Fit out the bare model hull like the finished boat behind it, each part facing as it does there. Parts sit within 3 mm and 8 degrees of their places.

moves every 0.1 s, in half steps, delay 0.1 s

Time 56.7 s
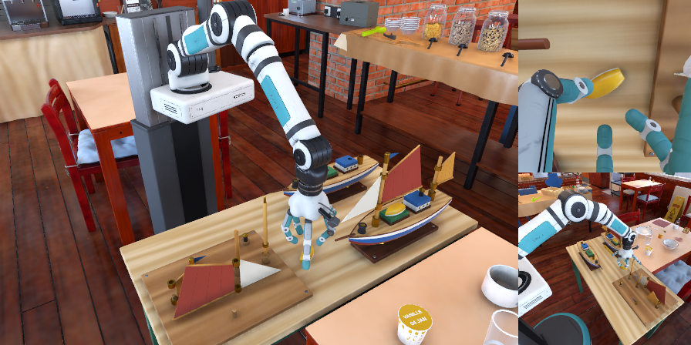C531 R528665439499600501411499546048t500468647i612463629m519526647r481526646l387464629e483541508

hold
hold
R499498503
hold
R499506503499502498500
R499524503499504498500
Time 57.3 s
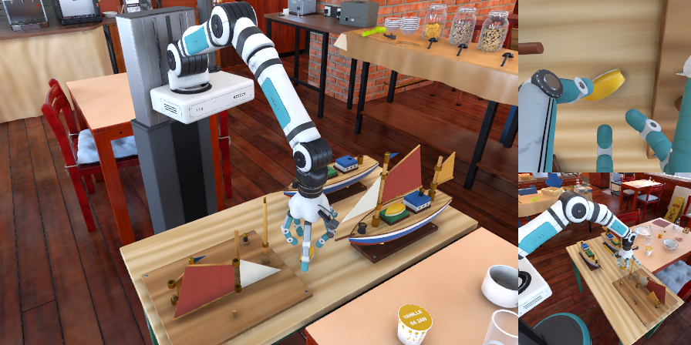C531 R529666439500600501412499547048t500468647i612463629m519526647r481526646l387464629e483542508

R499538503
R501540502
R499534503t500504500m498497500r502498500
R498526501t500506500m497496500r503496500
R498516501m497496500
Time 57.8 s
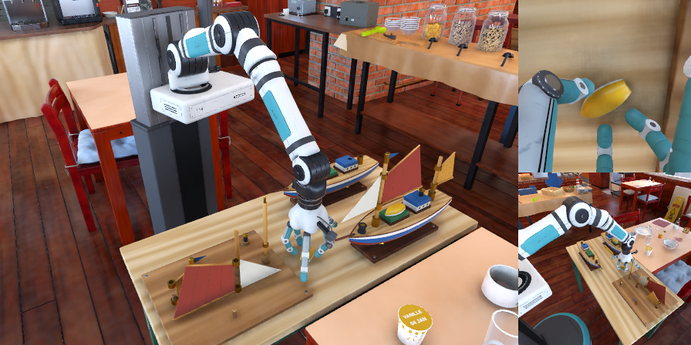C531 R529675440500600500413500549047t500469647i612463629m519526647r482525646l387464629e485548506

R498506501t500506500m497496500r503496500
R498500501t500505500m497496500r503496500
Rt500505500m497496500r503496500
Rt500506500m497496500r503496500
Rt500506500m497496500r503496500
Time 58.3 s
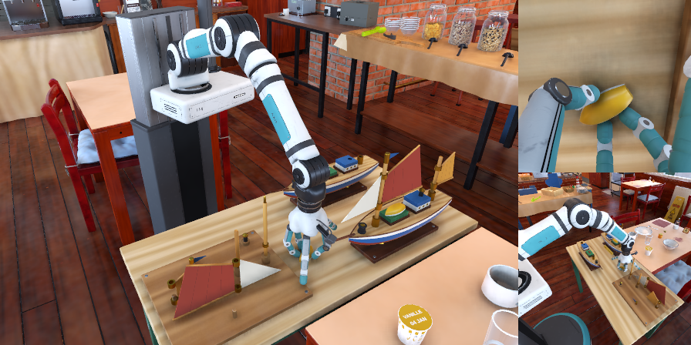C531 R529677440500600500413500548031t500478647i612463629m514520647r486520647l387464629e485549506

Rt500502499m499498499r500499499
Rt500505496i498501501m497496497r502496497l502500502
Rt500509495i495502504m495493496r504493496l504501504
Rt500511494i494502505m495492495r505493496l506502505
Rt500510495i494502505m495492496l506502505
